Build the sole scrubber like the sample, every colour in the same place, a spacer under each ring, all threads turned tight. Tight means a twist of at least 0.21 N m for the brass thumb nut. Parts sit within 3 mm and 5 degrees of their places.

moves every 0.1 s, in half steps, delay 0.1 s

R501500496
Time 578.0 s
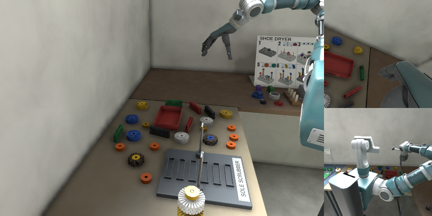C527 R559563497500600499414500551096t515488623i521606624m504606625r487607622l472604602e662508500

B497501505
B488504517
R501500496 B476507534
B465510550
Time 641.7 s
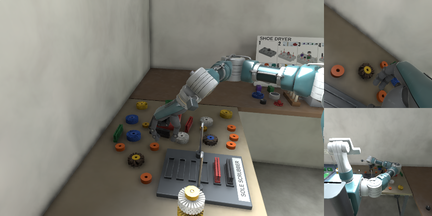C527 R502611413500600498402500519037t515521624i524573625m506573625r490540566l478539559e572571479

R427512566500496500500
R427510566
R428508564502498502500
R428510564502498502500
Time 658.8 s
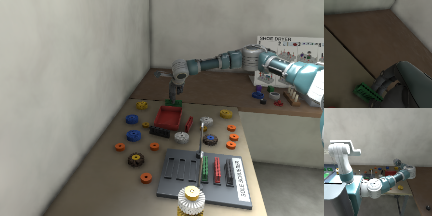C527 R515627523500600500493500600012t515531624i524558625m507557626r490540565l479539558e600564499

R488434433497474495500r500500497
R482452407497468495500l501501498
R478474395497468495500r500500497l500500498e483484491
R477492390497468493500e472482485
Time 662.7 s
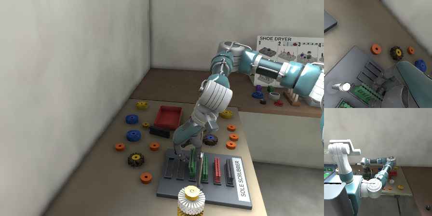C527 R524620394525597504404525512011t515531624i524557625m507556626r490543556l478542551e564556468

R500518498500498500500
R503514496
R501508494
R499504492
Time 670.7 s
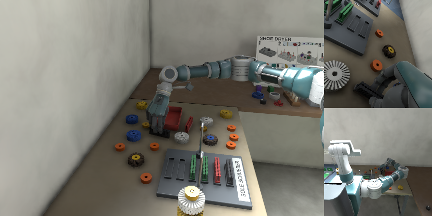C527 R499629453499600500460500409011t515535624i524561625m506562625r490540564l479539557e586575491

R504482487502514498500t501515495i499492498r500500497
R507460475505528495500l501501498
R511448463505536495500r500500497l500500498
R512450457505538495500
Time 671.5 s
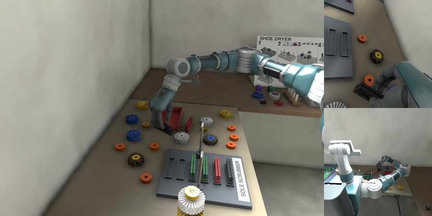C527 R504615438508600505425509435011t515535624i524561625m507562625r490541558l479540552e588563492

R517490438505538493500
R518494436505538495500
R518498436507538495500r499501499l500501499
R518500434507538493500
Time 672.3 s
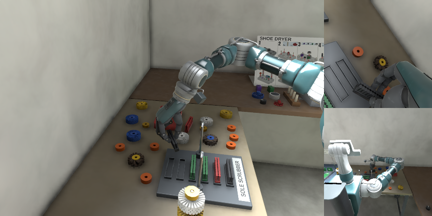C527 R510613414520598506404521482011t515535624i524561625m507562625r490542556l478542551e577555482

R518510436505538495500
R517514438505536493500
R516518444505530495500
R515522452505522497500
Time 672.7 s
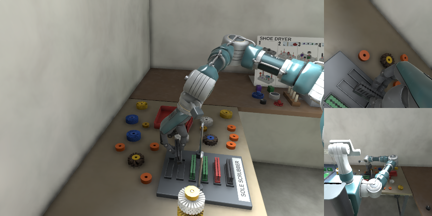C527 R514616401525597503404525509011t515535624i524561625m507562625r490542556l478542551e568551471

R509516471502512498500
R504506489
hold
R502500498
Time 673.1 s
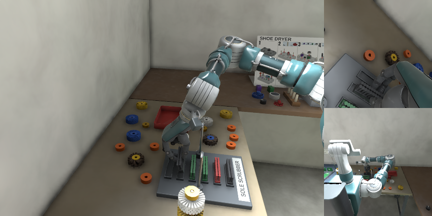C527 R515618396527596503405526517011t515535624i524561625m507562625r490542556l478542551e564551465

hold
R502506498500502502500
R503512496501504506500
R503518496
R502518498t503515495m499493497r500501500e498500498
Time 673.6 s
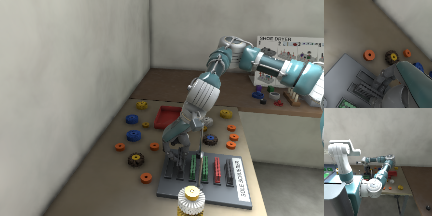C527 R516619396525597502405524518011t515535624i524561625m507562625r490542556l478542551e564552465

R502516498
R500512498
R501508494
R499504492498502500500
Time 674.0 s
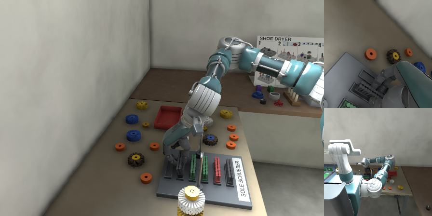C527 R516622396524597502404523518011t516535624i524561625m506561625r490543556l478542551e563552465

R501504494494502501500
R502504500489502502500
R500504502491500503500
R498504502
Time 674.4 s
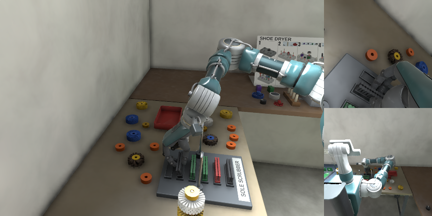C527 R515623396523597497405524518011t515535624i524561625m506561625r490543556l478542551e564554467

R498504500501500506500
R502504498502500513500
R509504497504500521500
R513506498505502527500
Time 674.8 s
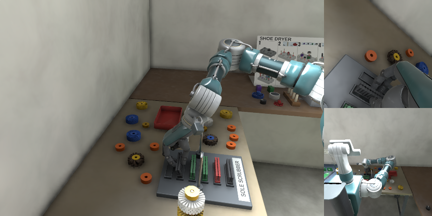C527 R515624396518598497403518518011t515535624i524561625m506561625r490543556l478542551e565554468

R514508499505502529500
R514508499503500527500
R509506497503500517500
hold
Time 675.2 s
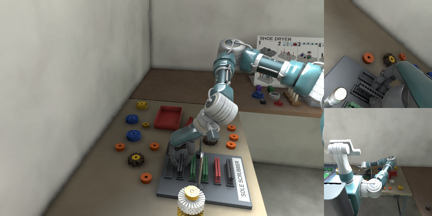C527 R517624396500600500402500518011t515535624i524561625m506561625r490543556l478542551e565555469

R502504498
hold
R500502498500500500500
hold
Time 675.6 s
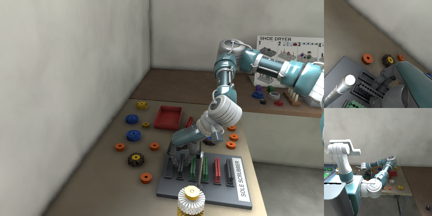C527 R517625396497600500402497519011t515535624i524561625m506561625r490543556l478542551e565555469

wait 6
Rt502514496m500494498
Rt501507498i499496499m500497499
R502504498500502500500t500499500i500501500m499500500
Rm500501500
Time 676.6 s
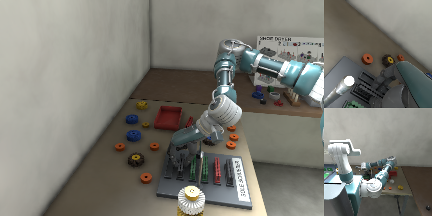C527 R517625396497600500402497519012t515534624i524561626m506562625r490543556l478542551e565555469

R500502498t500499500i500502500m500502500
Rt500498500i500502500m500502500
R500500498t500497500i500504500m500503500
R500494498t500494500i500504500m500504500r500500503l500499501
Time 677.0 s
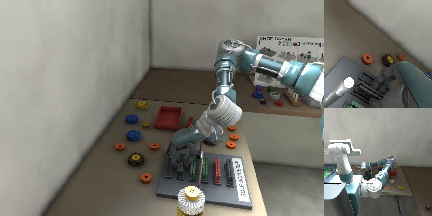C527 R517625396497600500402498519017t515532625i524563626m506564625r490543556l478542551e565555469

R500486498m500502500r500499504l501498505
R502474498t500497500r500496505l500499504
R502470498r500498505l501498504
R502478498r500501504l501498503
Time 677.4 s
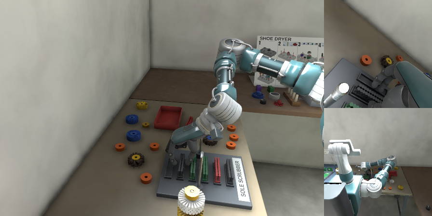C527 R517622396497600500402497519025t515527625i524567626m506567625r490541560l478540555e566554469

Rr500501503l501499503
Rr500500502
hold
R500500500t500498500i499502500m501503500r500499501l500500501
R497486516t500494500i499506500m501506500
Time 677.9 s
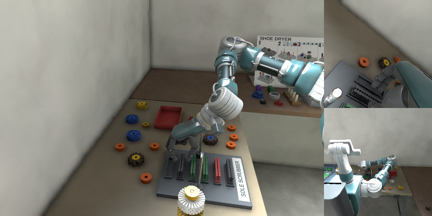C527 R517619396497600500402497519025t515527625i524567626m506567625r490541565l479539558e566552469

R491474539500502500500m500506500r500500501
R485478571500504498500e544488550
R479492596500506498500e554498560
R477500608500506500500e562506564
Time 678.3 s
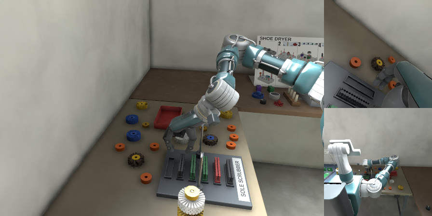C527 R514615407498600500402498521037t515521625i523573626m506573625r490540566l478538559e574551479

R483504609500506500500e562512560
R493504608500506498500e567516559
R505506611500506498500e575516558
R521508609500508500500e580516553
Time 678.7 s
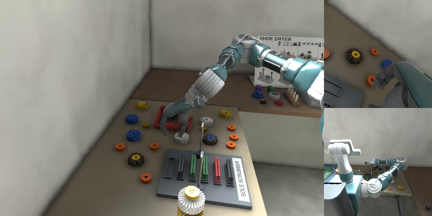C527 R511615430499600500403499526037t515521625i523573626m506573625r490540566l478538559e589554491

R534504606500508500500e587518550
R547504600500506500500e597518548
R556506595500506498500
R563506591502506498500
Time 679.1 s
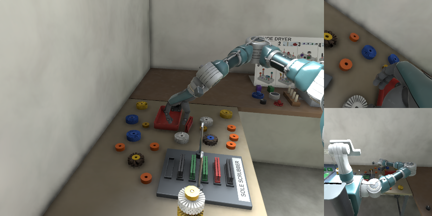C527 R517616451499600500405499530037t515521625i523573626m506573625r490540566l478538559e603557499

R562506586502506498500
R552504572500504500500
R540504552
R522502526
